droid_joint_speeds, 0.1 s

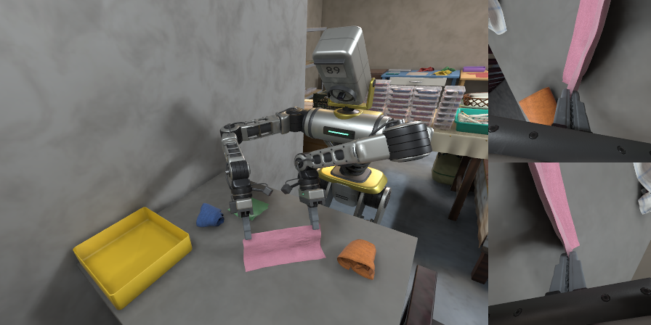R joints 85 35 -90 90 84 -59 -85, 550 -81 85, 30 36 -88, 57 67 47, 2. L joints 110 8 -116 112 87 -86 61, 383 62 85, 30 36 -88, -57 -67 -47, 2. Torso joints 331. Base. Camera 943 330 637, -63 -63 -45, -68 73 -8

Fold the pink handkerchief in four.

[-0.10, 0.14, -0.03, 0.15, -0.09, 0.08, 0.03, 0.97, -0.10, -0.14, -0.03, -0.02, -0.05, 0.02, 0.15, 0.97, 0.000, 0.000, 0.000, 0.00]
